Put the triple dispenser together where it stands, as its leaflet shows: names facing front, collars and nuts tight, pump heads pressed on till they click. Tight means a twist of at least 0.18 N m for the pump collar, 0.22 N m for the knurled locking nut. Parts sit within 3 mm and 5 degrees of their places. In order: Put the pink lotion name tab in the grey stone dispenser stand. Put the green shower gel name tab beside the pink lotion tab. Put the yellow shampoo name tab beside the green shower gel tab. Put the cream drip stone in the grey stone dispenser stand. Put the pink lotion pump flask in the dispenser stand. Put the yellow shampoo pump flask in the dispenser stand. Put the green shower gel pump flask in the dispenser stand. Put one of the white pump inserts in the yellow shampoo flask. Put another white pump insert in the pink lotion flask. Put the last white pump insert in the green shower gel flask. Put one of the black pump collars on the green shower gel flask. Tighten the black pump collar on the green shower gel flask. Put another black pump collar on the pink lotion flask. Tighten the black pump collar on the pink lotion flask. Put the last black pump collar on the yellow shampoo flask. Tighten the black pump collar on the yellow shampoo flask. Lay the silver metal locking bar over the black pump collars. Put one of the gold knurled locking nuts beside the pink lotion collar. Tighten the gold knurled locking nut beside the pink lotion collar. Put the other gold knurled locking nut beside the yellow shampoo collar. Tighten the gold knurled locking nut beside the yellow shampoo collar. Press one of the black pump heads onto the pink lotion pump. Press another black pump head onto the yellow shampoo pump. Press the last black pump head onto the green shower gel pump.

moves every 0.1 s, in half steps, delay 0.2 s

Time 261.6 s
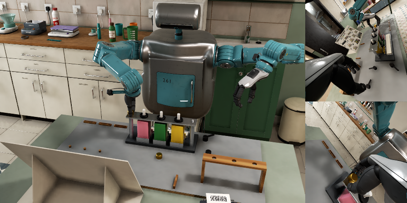C528 R478669548499600501490499600033t515523625i524571626m506570625e450615583 L590646524500600500586500551043t515482624i524424625m506424625e657619586

hold
hold
R500500500498502500500t500506500i500495500m500496500
Ri500489500m500490500
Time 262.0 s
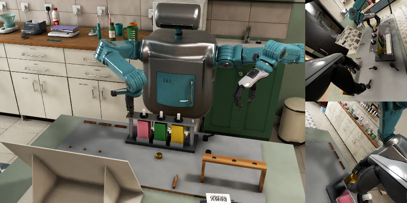C528 R477669547499600501486499599033t515523625i524571626m506570625e451614582 L590646524500600500586500551043t515482624i524424625m506424625e657619586

R500500500500502500500t500507500i500494500m500490500
R500500500500506500500t500506500i500499500m500495500
R500500498500530500500t500501499i500497499m500499499
R500502498500558500500t500508497i499493498m500496498e478500510
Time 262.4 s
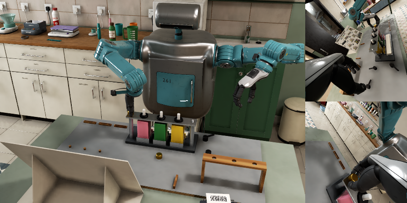C528 R477669548499600501488499599021t515529625i524565626m506563626e450614583 L590646524500600500586500551043t515482624i524424625m506424625e657619586

R498502500500586500500t501514495i498489497m500492496
R498500500500606500500t503518494i498488497m500490496
R500500500500614500500
R500500500500616500500e407512557
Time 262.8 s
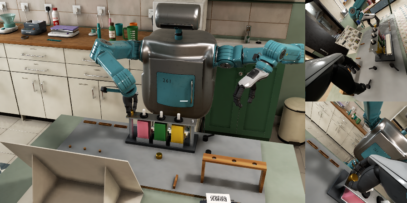C528 R477669548499600501545500589018t514530624i524563626m506563625e441615586 L590646524500600500586500551043t515482624i524424625m506424625e657619586

R498500500500618500500
R498500500500618498500i498490497
R498502500500616498500e429478586
R498502500500616498500
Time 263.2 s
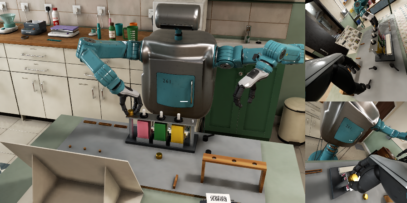C528 R477669548499600501597501523018t515530624i525562626m507563625e422615600 L590646524500600500586500551043t515482624i524424625m506424625e657619586

R500500500500608500500e471448571
R500500502500600498500
R500500502500584498500e517420543
R502500501500564500500t504519495
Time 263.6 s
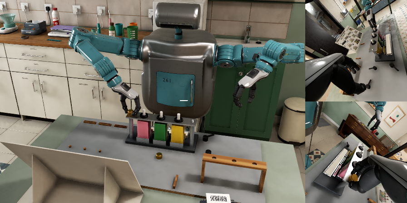C528 R477669548500600501584500446018t514529624i525562626m507562625e416605615 L590646524500600500586500551043t515482624i524424625m506424625e657619586

R502500501500552500500
R502500501500548500500e551432507
R500500502500546502500
R503500503500550502500t506519494e529472499
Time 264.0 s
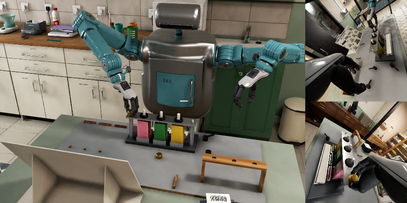C528 R477669548501600500554500416018t513529624i524562626m507562625e425588619 L590646524500600500586500551043t515482624i524424625m506424625e657619586

R503502503502554501500e513490495
R502502501500556500500e503506487
R502502501500556500500e497518480
R502502501500572502500e498530461
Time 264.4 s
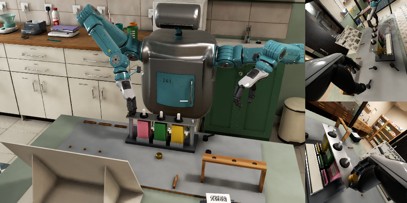C528 R477669548501600500518500402018t514530624i525562626m507563625e428585618 L590646524500600500586500551043t515482624i524424625m506424625e657619586

R502502501502596501500e513538437
R504502501500612502500e549520424
R504502499500616502500
R504502499502618501500e596490432
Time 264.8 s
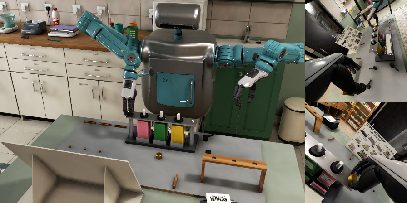C528 R477669548502600499454500411018t515530624i525562626m507563625e432591607 L590646524500600500586500551043t515482624i524424625m506424625e657619586

R502502500502618501500
R502502500503616503500t506518494m499491496e571528438
R502502500502616501500
R502502500502618501500
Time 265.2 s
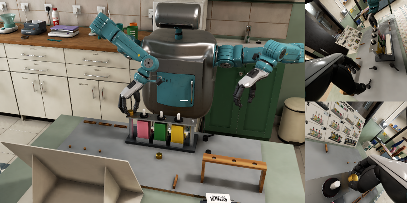C528 R477669548500600498403500477018t514530624i525562626m506563625e449592594 L590646524500600500586500551043t515482624i524424625m506424625e657619586

R502502500502618501500t508519494e551530464
R502500501502604501500e542520477
R503502503502584500500e556492492
R503500503502556500500t509518494i498493497m499488495e556480500
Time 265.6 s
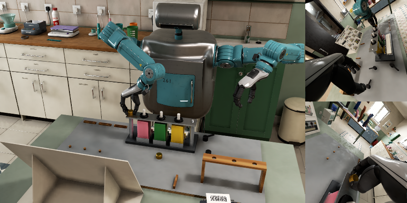C528 R477669547498600499418499557017t514531624i525560625m506565626e459598587 L590646524500600500586500551043t515482624i524424625m506424625e657619586

R507500504500526500500
Rt502515495m499485494
Rm500487496
R509500504t498512496i499496499m500487495
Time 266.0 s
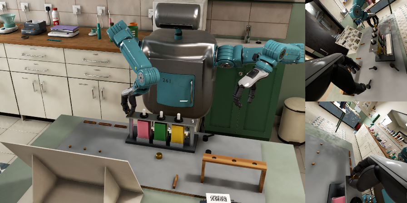C528 R476670547498600500435499576011t522535623i524557624m506565625e466595587 L590646524500600500586500551043t515482624i524424625m506424625e657619586

Rt498505499i499499500m500494498
R509500504501500498500t499499500i500501500m499500500
Rt500498500m499501500e507496502
Rt500498500i500501500m499501500
R509500504501482498500t499497500i500502500m499502500e491498504
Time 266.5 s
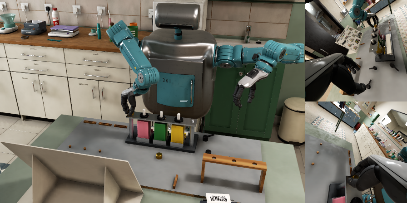C528 R476669547498600500436499577014t522534623i524558624m506567626e466595587 L590646524500600500586500551043t515482624i524424625m506424625e657619586

R507500504501456498500t499496500i500503500m500502500e483494506
R505502505502428500500t497493501i500509500m500505500e472490511
R503502505500404500500t495493501i500511500m501505499e459484519
R501502504500390498500t495495501i499510500e442486525
